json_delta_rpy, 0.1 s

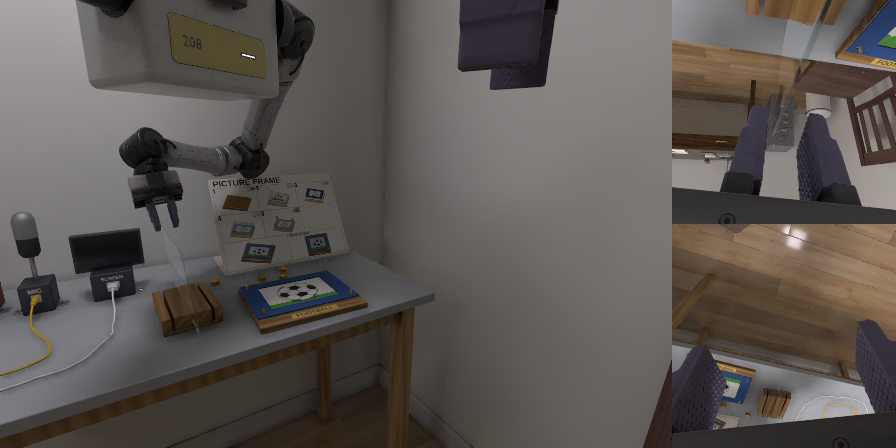R 577 -198 444, 0 0 -100, 0 -100 0, 94. L -70 -50 223, 51 -15 -85, 41 91 9, 24. Base. Camera 612 -470 398, -51 82 -25, 85 53 0

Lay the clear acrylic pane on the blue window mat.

{"left": {"position": {"x": 0.5, "y": 1.0, "z": -9.1}}}
